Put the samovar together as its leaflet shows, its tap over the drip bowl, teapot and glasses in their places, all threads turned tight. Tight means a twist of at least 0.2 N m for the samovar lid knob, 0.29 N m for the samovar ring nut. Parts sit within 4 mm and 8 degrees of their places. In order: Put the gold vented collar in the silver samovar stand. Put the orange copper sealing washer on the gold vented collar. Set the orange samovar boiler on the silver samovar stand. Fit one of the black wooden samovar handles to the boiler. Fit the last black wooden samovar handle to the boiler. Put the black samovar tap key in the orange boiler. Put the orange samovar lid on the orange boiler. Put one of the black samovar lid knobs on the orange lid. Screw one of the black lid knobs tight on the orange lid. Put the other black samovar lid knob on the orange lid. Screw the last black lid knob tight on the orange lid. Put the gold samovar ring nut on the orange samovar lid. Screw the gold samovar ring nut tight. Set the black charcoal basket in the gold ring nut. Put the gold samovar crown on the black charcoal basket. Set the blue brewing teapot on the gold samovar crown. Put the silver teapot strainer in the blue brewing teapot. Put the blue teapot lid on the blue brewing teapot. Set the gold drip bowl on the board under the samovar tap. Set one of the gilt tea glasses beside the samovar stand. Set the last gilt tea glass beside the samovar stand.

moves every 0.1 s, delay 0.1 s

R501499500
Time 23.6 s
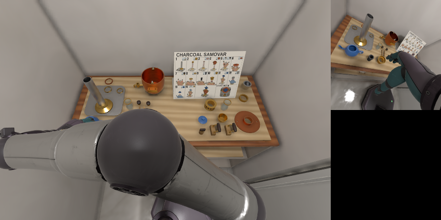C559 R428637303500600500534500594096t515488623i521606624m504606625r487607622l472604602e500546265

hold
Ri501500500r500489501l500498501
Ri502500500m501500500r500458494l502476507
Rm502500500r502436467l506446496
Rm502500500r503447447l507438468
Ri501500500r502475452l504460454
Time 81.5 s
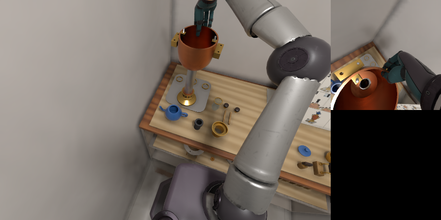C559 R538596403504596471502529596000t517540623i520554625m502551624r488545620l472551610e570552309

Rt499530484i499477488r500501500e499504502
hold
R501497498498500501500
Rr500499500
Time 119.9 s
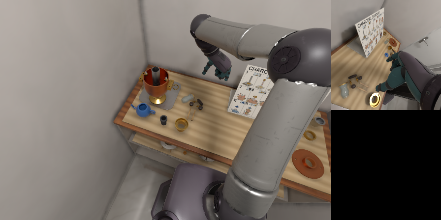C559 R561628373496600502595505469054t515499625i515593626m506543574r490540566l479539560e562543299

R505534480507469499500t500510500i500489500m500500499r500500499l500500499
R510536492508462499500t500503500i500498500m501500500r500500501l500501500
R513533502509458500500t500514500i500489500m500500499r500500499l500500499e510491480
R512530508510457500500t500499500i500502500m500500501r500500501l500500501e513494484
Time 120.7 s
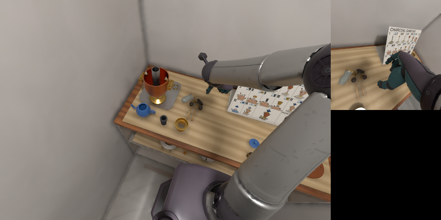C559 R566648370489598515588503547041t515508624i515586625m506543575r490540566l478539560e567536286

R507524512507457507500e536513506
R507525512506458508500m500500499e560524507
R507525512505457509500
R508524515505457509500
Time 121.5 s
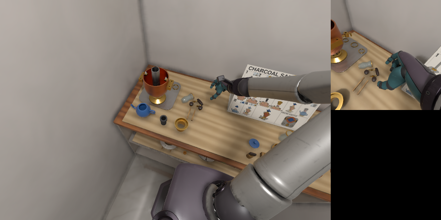C559 R568665380461592501507502600042t515507624i515586625m506543574r490540566l478539560e598553293

R505539525500460509500e499562558
R503545527499463508500e488569562
R500551527499474505500
R497554526499486503500
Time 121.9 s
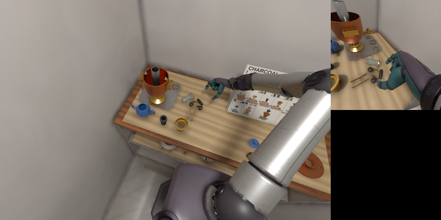C559 R569677387455587481460500592042t515507624i515586625m506543574r490540566l478539560e600572310

R495549520e485552531
R494540513
R496525506
R498512502
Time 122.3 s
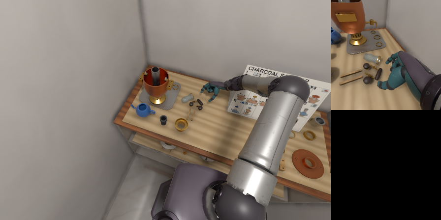C559 R568694394456586474449500586042t515507624i515586625m506543574r490540566l478539560e595592322

hold
hold
hold
hold
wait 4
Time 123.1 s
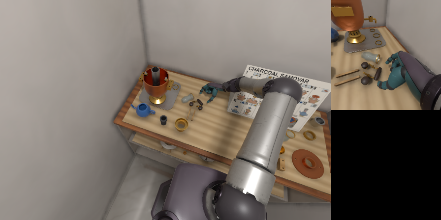C559 R567697395456586474449500586042t515507624i515586625m506543574r490540566l478539560e595594323

R501499499
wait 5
R498503498
R496507498
R493513496
R491516495
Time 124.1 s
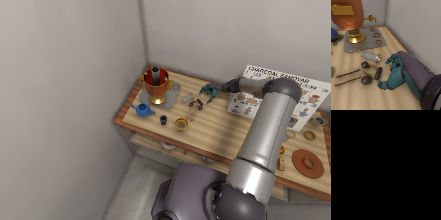C559 R567699395456586474449500586042t515507624i515586625m506543574r490540566l478539560e595595324

R490518494500499499500
R490518493
R491515494
R494512495
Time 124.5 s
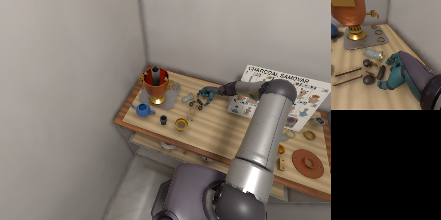C559 R564705393457586474449500586042t515507624i515586625m506543574r490540566l478539560e594598325

R496507497
hold
hold
hold
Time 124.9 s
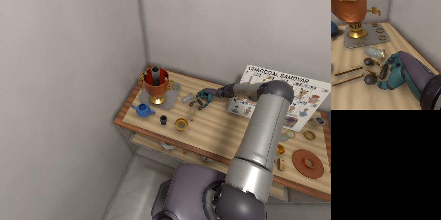C559 R562708393457586474449500586042t515507624i515586625m506543574r490540566l478539560e593599325

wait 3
Rt500504500i500495500
hold
Rt500504500i500495500
Rt500504500i500495500
Ri500495500
Rt500503500i500495500
Rt500504500i500495500
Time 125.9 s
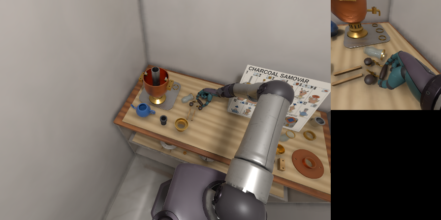C559 R562708393457586474449500586034t515512624i515579625m506543574r490540566l478539560e593599325

Rt500501500i500499500
Rt500511499i501489499m500500499r500500498l501500498
Rt501522496i502479495m500500497r500500497l501500497
Rt502529494i503471492
Rm500500497r500500497l501500497
R500497498t502530493i504471492m500500497r500500497
